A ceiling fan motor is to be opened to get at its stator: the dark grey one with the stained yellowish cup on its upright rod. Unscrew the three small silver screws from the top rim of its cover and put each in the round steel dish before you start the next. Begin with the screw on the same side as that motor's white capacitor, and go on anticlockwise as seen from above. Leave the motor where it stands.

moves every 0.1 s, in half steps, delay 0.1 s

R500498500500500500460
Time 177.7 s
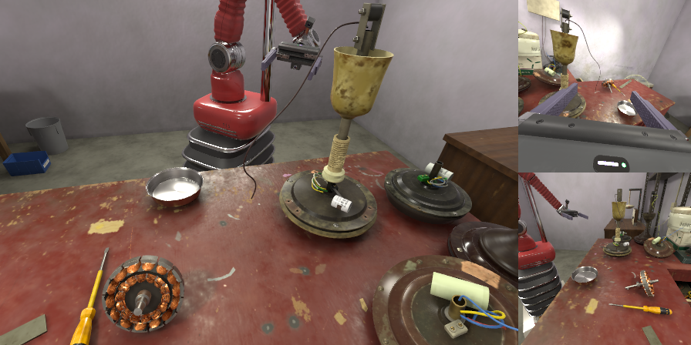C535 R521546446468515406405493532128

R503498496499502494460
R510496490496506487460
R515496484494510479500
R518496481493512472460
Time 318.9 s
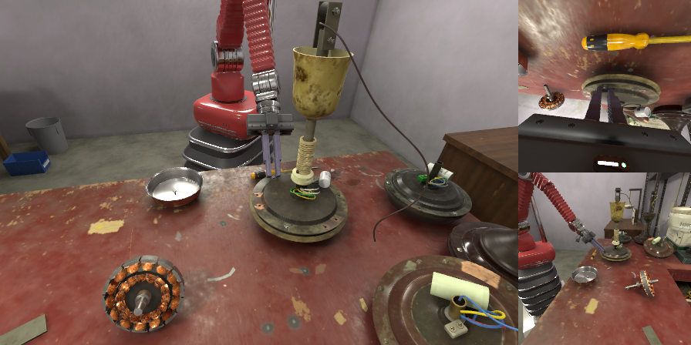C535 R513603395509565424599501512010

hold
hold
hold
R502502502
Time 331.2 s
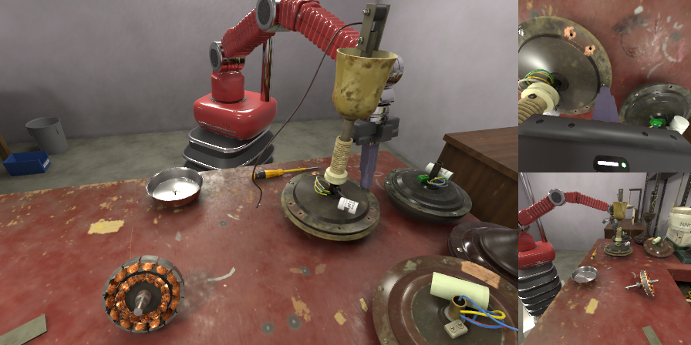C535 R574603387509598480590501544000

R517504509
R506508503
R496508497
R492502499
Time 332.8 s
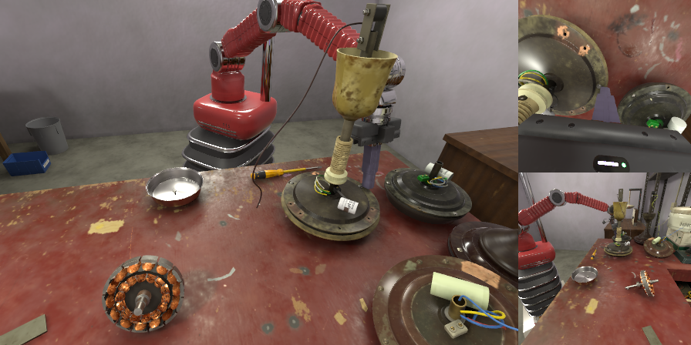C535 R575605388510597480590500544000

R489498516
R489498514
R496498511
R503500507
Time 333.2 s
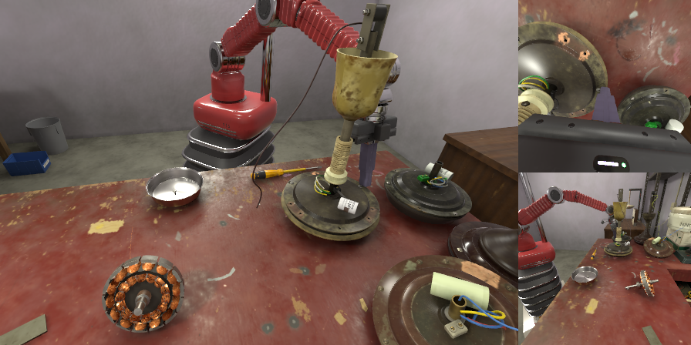C535 R574605391510597480590500544000

R511498494
R511498482
R505498483
R495498491
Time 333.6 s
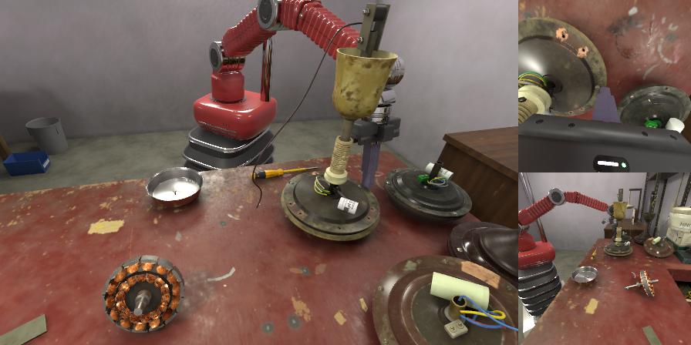C535 R575605388509598480590501544000

R491498503
R492498511
R489498514
R489498514
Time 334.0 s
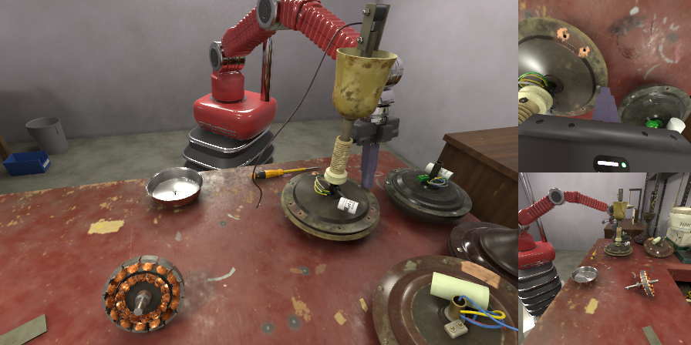C535 R574605390510597479590500544000

R494498513
R503500509
R511498494
R513498482
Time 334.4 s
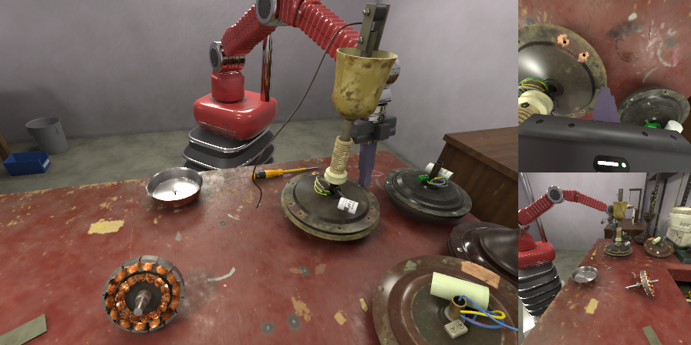C535 R574605391509597480590501544000

R505498481
R496498489
R492498501
R492498511
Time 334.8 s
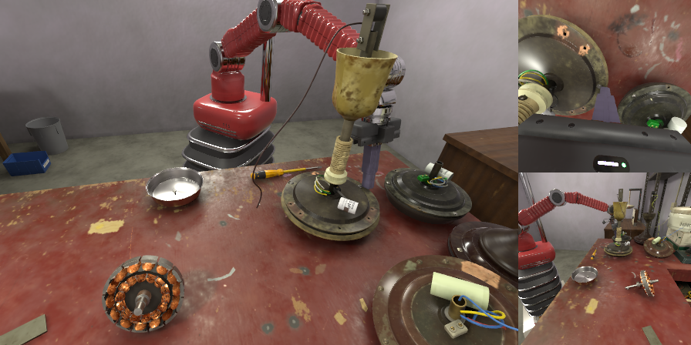C535 R575605388509597480590500544000

R489498516
R489498516
R496498513
R503500507
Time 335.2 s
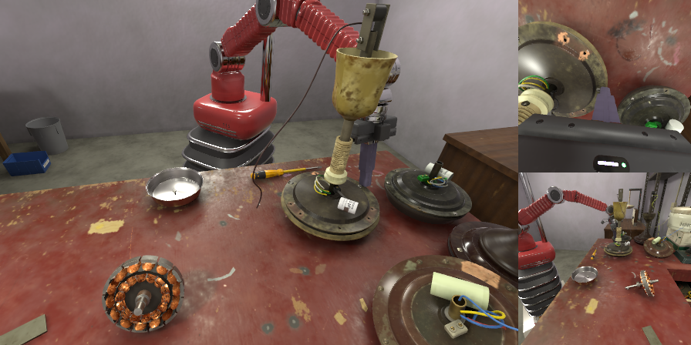C535 R574605391510597480590500544000

R512498492
R511498482
R505498483
R495498491
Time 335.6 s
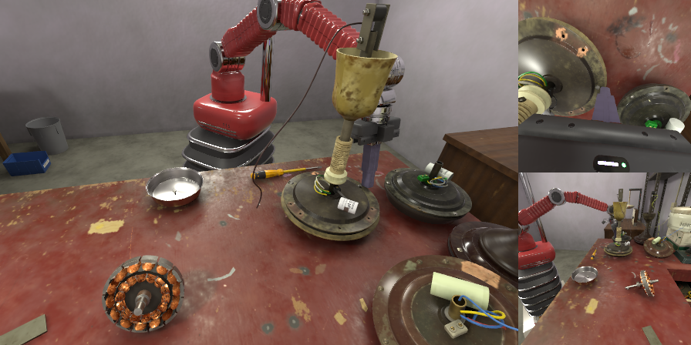C535 R575605388509598480590501544000

R491498503
R492498511
R489498514
R489498514
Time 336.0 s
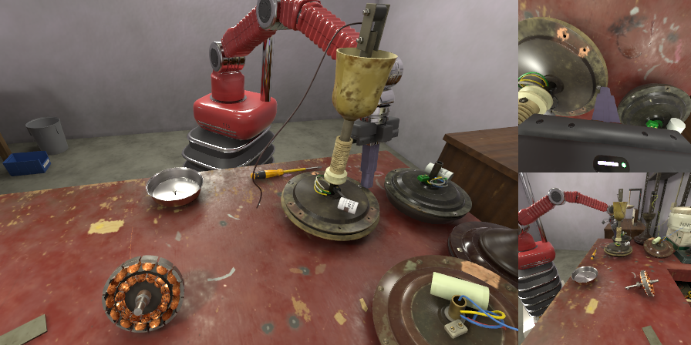C535 R574605390510597480590500544000

R496498513
R500498510
R503492505
R504486501
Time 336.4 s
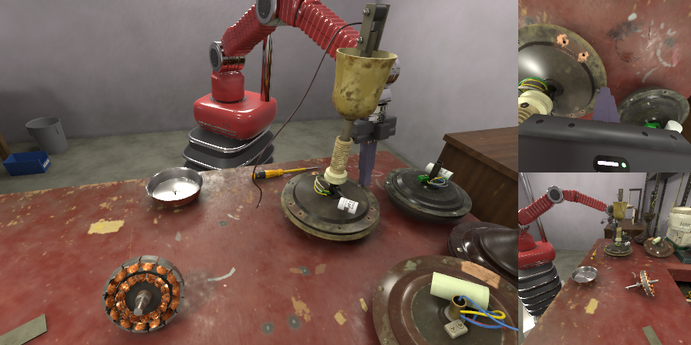C535 R574605391509597480590500544000

R505484493
R506490487
R504496489
hold
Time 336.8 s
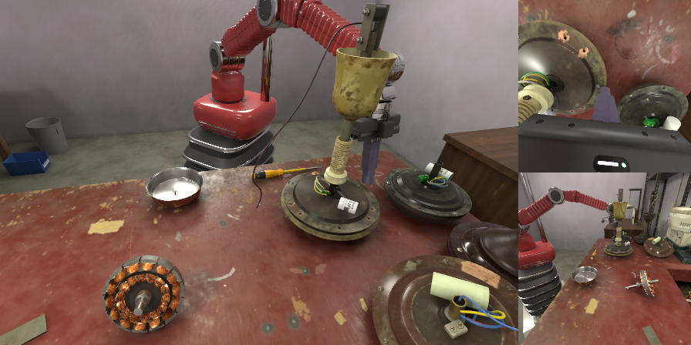C535 R575603389509598480590501544000

hold
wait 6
R502500498
R505502495
R503506496
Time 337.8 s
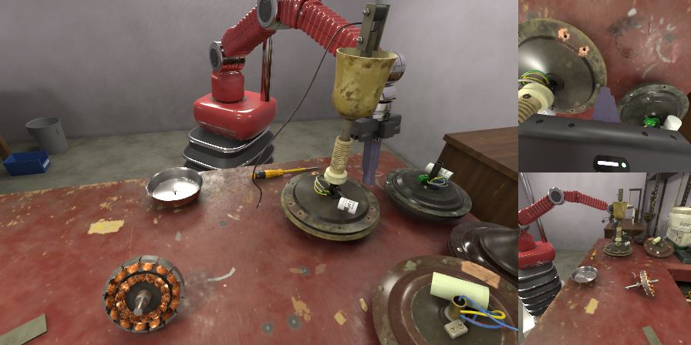C535 R575603389509597480590501544000

R500510498
R496506497
R492502497
R489498504
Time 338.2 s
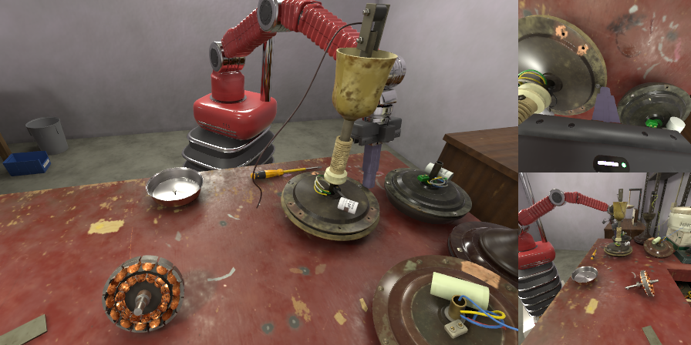C535 R575605388509597480590501544000

R490498512
R487498516
R489498516
R496498513
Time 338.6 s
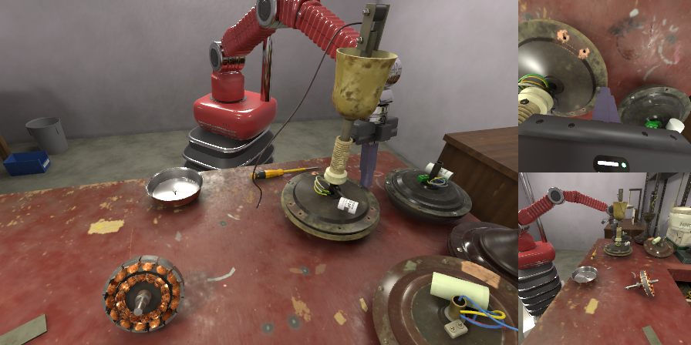C535 R574604390510597479590500544000

R503498507
R510498492
R512498480
R505500481
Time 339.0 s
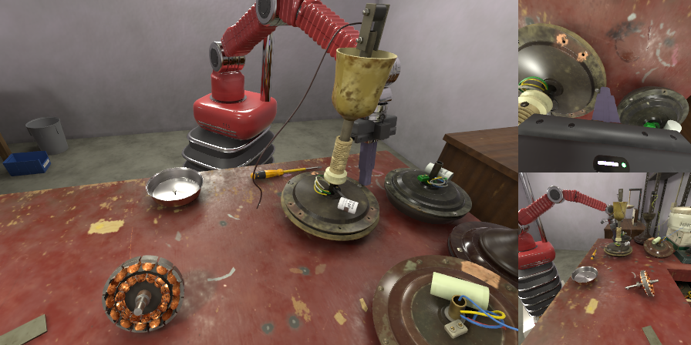C535 R575605390509597480590501544000

R498498489
R491496503
R492496513
R489496516
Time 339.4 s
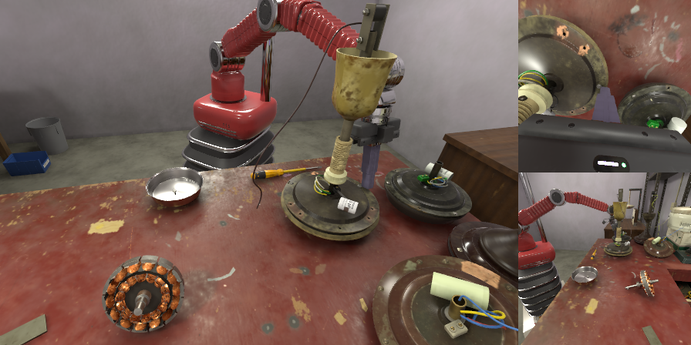C535 R575605389510597480590500544000

R489498516
R496498513
R503498507
R512498492
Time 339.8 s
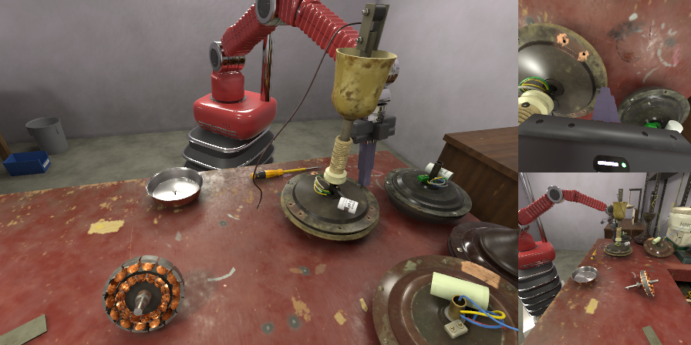C535 R573605391510597480590500544000

R514498480
R505498481
R495498491
R491496503
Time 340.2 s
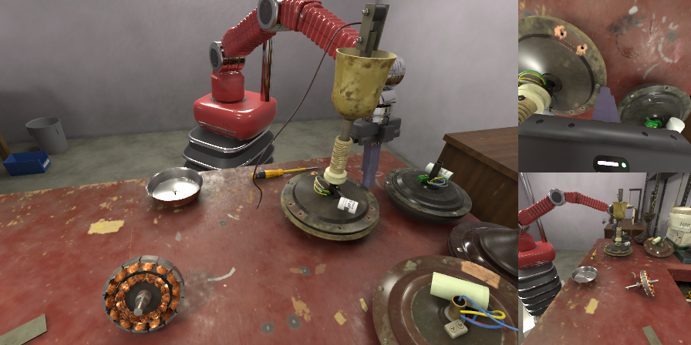C535 R575605388509598480590501544000

R492498511
R491498517
R491498519
R496498513
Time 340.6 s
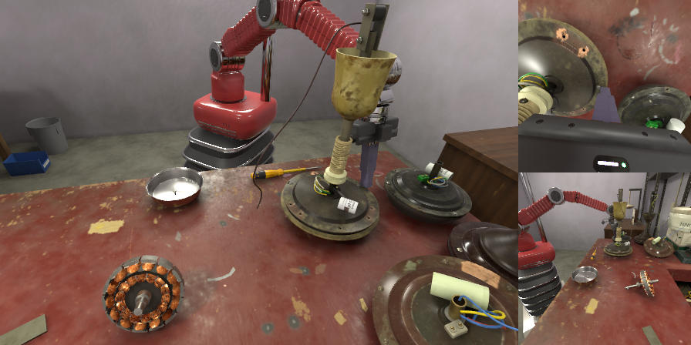C535 R574605390510597479590500544000

R503498507
R512498492
R512498480
R505498481
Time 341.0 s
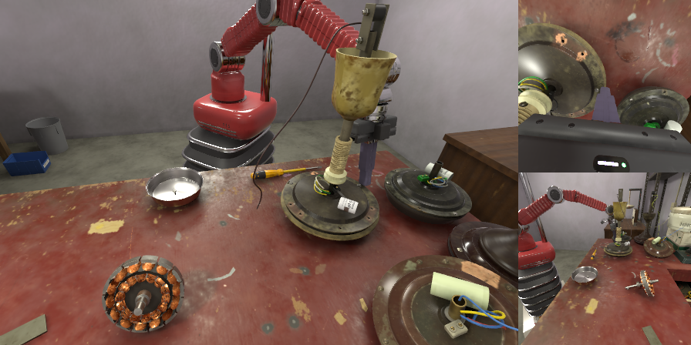C535 R575605390509597480590501544000

R495498491
R491496503
R492498511
R489498516
